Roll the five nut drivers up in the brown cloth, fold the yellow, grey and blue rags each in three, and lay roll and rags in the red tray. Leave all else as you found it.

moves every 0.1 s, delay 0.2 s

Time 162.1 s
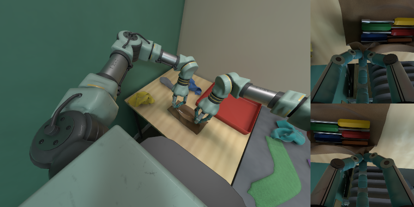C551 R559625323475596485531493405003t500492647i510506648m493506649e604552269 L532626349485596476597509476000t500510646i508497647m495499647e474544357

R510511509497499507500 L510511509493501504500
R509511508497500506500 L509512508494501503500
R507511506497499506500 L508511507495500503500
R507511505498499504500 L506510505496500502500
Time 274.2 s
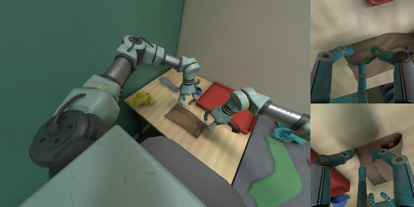C551 R578634322489599508401488511040t500472647i524514646m476514647e617559255 L550630359510599491588487454039t500528647i524486646m476486646e477547356

R499502504495491492500
hold
R500499499499498498500
hold
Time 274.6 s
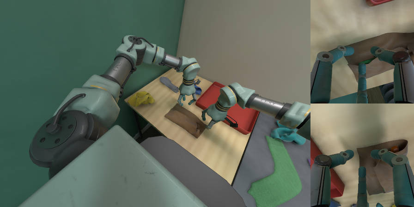C551 R578635324500600500400500498040t500472647i524514646m476514647e610555263 L550630359510599491588487454039t500528647i524486646m476486646e477547356

hold
hold
R500499499 L499499499500496500500
R499500499 L499499500500491501500
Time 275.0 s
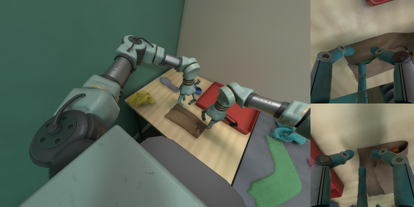C551 R579635324501600500400501497040t500472647i524514646m476514647e609555264 L550630359510599491588487454039t500528647i524486646m476486646e477547356

R499500499500501500500 L498500500500485501500
L498500500500482502500
R500500499500502500500 L498501500500479501500
L498500501500478502500
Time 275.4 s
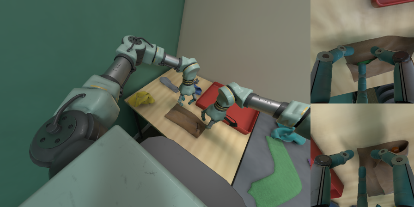C551 R578635324501600499400501497040t500472647i524514646m476514647e609555264 L549630359510599492593488465039t500528647i524486646m476486646e477548356

L497501501500478501500
R500499498501501500500 L497501501499478502500
R500500498500502500500 L497501500499478501500
L497500501499478502500
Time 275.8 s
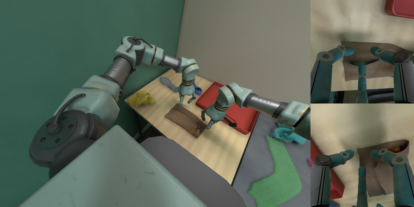C551 R578636324501600499400501499040t500472647i524514646m476514647e608555264 L548631360510599495599490491039t500528647i524486646m476486646e476548357

R500500499500502500500 L497500501500478502500
L497501501500478502500
L498501500500478501500
R500499499500501500500 L497501501500478501500
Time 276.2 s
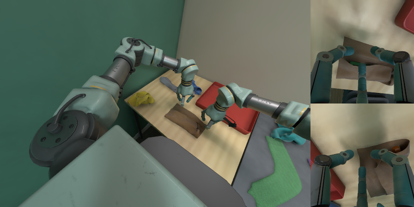C551 R578636324501600499400501501040t500472647i524514646m476514647e608556264 L547632361509600496598492519039t500528647i524486646m476486646e476549357

R500500499 L498500501500478502500
R500500499500502500500 L497500501500478502500
L498500501500478502500
R500500498 L498501501500478501500
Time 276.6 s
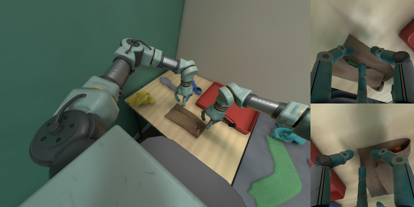C551 R578636325501600499400501502040t500472647i524514646m476514647e608556265 L546633362508600498589494545039t500528647i524486646m476486646e475550357

R499500498500501500500 L498501501499478501500
L497501501499478502500
R499499499500502500500 L497500501500478502500
R500499499 L498500501500478502500
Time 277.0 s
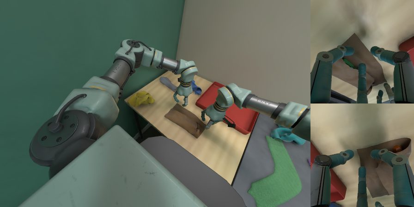C551 R578637325501600499400501504040t500472647i524514646m476514647e608556264 L546633363507600499573496568039t500528647i524486646m476486646e475551357

R500500499 L498500500500478501500
R500500499501501500500 L498501501500478502500
L497501501500478502500
R500499499500502500500 L498501501500478502500
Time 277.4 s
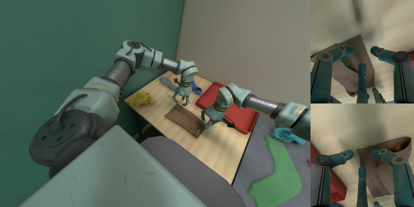C551 R578637325501600499400501506040t500472647i524514646m476514647e608557265 L545634364504600500551497586039t500528647i524486646m476486646e475552357

L497500501500477501500
R500500498500502500500 L498500501500478501500
L497500501499478501500
R500500499 L498501501499479502500
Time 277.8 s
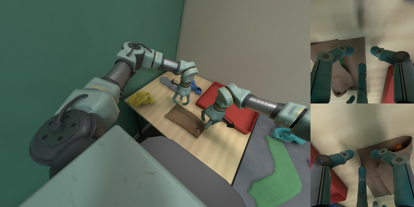C551 R578637325501600499400501508040t500472647i524514646m476514647e608557265 L544635365502600501526498597039t500528647i524486646m476486646e476553357

R500499499500501500500 L498500501500482502500
L499500500500487501500
L499499500500492500500e504498499
hold
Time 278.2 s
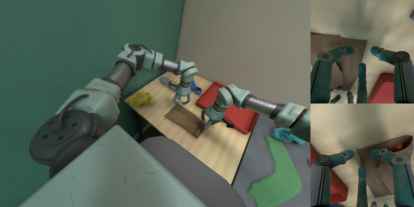C551 R578638325501600500400501509040t500472647i524514646m476514647e608557265 L543635366500600501501499600039t500528647i524486646m476486646e476554357

hold
hold
hold
R500501499 L499501498
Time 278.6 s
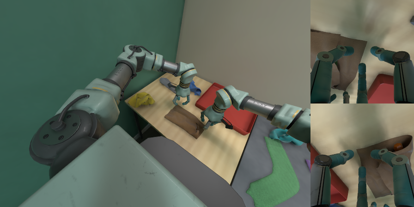C550 R576639329501600499400501507040t500472647i524514646m476514647e607558270 L540637370500600500494500600039t500528647i524486646m476486646e474555359

R500503498 L498504498
R500505497 L496507498
R500504497 L496508499
R500505497 L495508499
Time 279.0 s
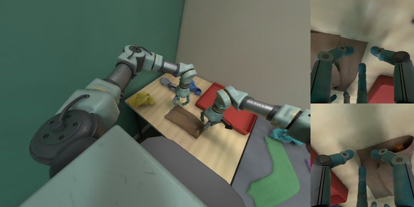C550 R576640329501600499400501507040t500472647i524514646m476514647e607559270 L540638369500600500494500600039t500528647i524486646m476486646e474555359

R500505498 L496509499
R500506498 L496509498
R500507498 L498509498
R499508498 L499508499
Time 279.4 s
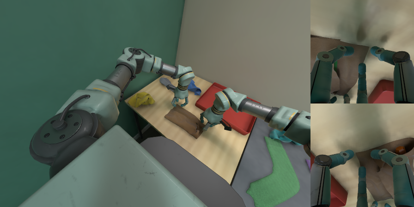C550 R576643329501600499400501507040t500472647i524514646m476514647e607560270 L538642369500600500494500600039t500528647i524486646m476486646e473558359

R499507498 L500507499
R500504498 L500505499
hold
Ri500500501
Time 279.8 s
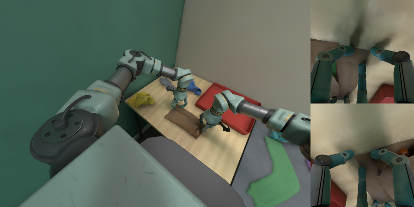C550 R576645329501600500400501507039t500472647i524514646m476513646e606562270 L538645369500600500494500600039t500528647i524486646m476486646e473560359

Rm499501501 Lm499500501
hold
Li501500501
hold
Lm498499501
Li501499501
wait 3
Rt500505500i496497500m504498500 Lt500495500i496502500m503502500
Lm504502500
Rt500505500i496497500m504498500 Lt500495500i496503500m504503500
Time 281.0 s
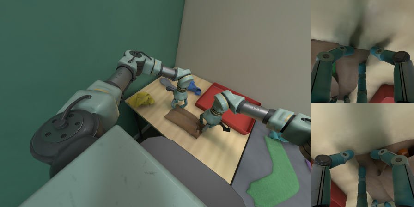C550 R576645329500600500400500507040t500472647i524514647m476514646e606562270 L538645370500600500494500600039t500528647i524486647m476486646e473560359

Rt500505500i496498500m504498500 Lt500495500i496502500m504502500
Rt500505500i496498500 Lt500495500i496502500m504503500
Rt500505500i496498500m504498500 Lt500495500i496502500
Rt500505500i496498500 Lt500495500i496502500m504503500
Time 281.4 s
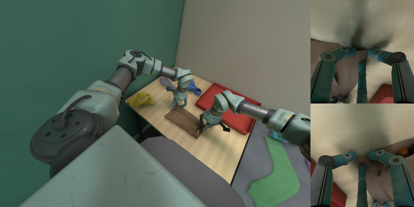C550 R576645329500600500400500507030t500478647i520511646m479512646e606562270 L538645370500600500495500600030t500522647i520489646m480488646e473560359

Rt500505500i496498500m500499500 Lt500495500i496502500m505503500
Rt500505500i496498500 Lt500495500i496502500m500501500
Rt500505500i496497500 Lt500495500i496503500
Rt500505500i496497500 Lt500495500i496503500
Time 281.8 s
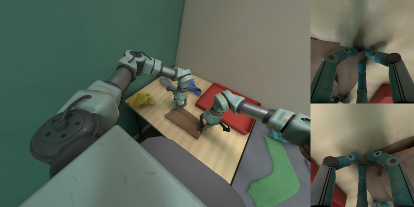C550 R576645329500600500400500507021t500484647i515509646m480511647e606562270 L538645370501600500495500600021t500516647i516491647m481489647e473560359

Rt500505500i496497500m500500501 Lt500495500i496503500
Rt500505500i496497500 Lt500495500i496503500
Rt500505500i496497500 Lt500495500i496503500
Rt500505500i496497500 Lt500494500i495503500
